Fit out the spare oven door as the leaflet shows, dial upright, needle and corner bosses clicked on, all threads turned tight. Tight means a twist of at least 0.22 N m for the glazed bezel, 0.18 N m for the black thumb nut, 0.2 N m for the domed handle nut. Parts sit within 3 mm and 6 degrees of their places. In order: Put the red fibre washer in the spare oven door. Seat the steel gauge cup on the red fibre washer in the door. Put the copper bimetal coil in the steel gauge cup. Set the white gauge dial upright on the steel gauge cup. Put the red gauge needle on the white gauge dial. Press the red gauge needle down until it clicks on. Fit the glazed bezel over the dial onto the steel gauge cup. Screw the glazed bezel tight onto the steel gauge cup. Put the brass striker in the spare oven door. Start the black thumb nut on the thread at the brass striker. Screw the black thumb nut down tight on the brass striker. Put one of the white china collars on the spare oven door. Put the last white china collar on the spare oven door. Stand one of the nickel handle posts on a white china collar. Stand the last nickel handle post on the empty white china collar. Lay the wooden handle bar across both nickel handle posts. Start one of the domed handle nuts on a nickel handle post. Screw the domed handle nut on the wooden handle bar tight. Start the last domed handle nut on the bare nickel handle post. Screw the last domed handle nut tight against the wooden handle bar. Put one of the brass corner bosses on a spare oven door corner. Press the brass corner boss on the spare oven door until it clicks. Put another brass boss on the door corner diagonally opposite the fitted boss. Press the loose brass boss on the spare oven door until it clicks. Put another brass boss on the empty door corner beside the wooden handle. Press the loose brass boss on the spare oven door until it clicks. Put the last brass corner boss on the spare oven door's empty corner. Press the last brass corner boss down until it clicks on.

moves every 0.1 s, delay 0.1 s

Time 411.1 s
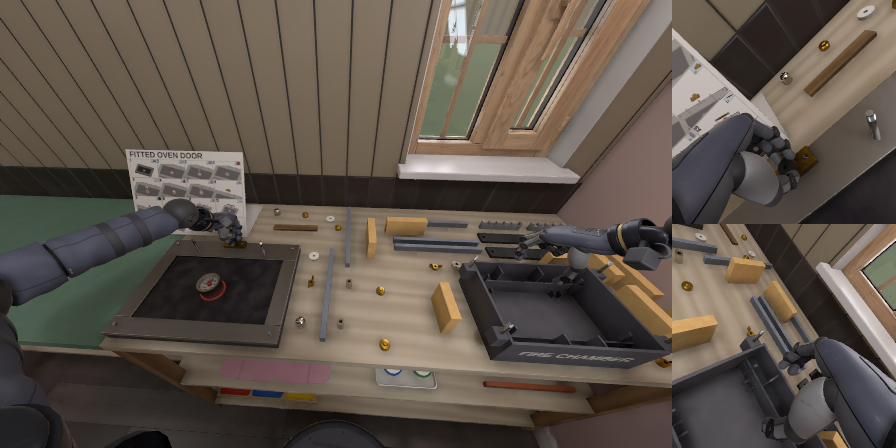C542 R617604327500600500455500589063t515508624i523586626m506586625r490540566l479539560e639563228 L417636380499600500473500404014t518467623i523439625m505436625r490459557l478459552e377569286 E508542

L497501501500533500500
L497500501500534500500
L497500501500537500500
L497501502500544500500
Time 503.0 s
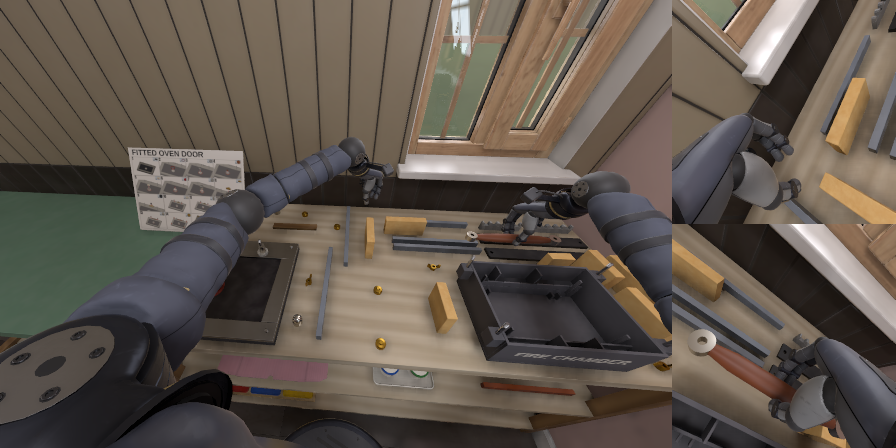C542 R625612358499599487509513599020t515529624i523565625m507565625r490542556l478542551e613570263 L532612406500600500436500423030t515476625i524431625m506431626r490460566l479461560e453574339 E526542

R499466501
R500476500
R500487500
R500495500
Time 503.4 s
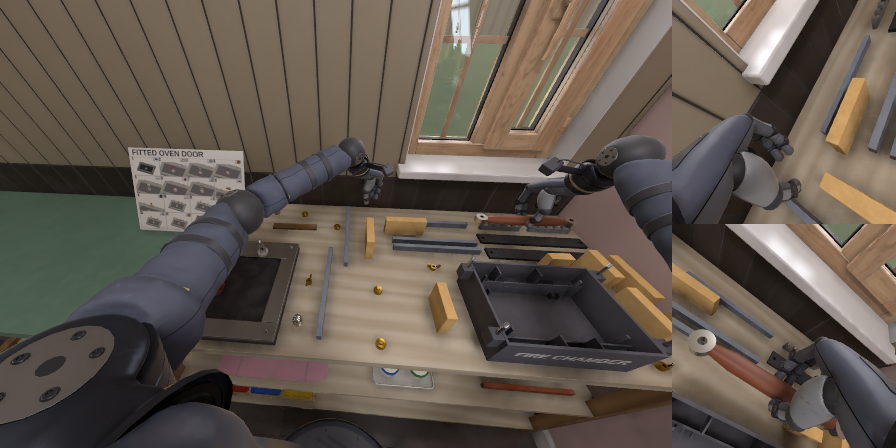C542 R625595358499599487509513599020t515529624i523565625m507565625r490542556l478542551e613563265 L532612406500600500436500423030t515476625i524431625m506431626r490460566l479461560e453574339 E526542

hold
hold
B500500502
B500500506
B500500514
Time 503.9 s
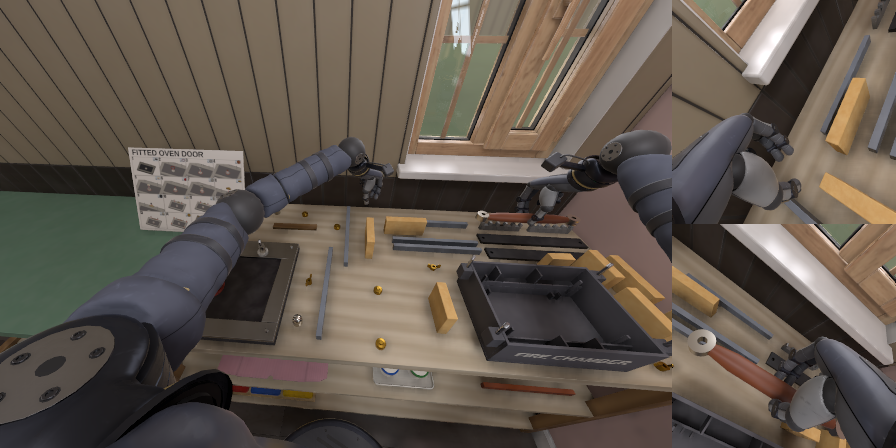C542 R625594359499599487509513599020t515529624i523565625m507565625r489542556l478542551e612562265 L532612406500600500436500423030t515476625i524431625m506431626r490460566l479461560e453574339 E526542

B500500521
L498500500 B500500529
B500500535
R498499500 L498500500 B500500542
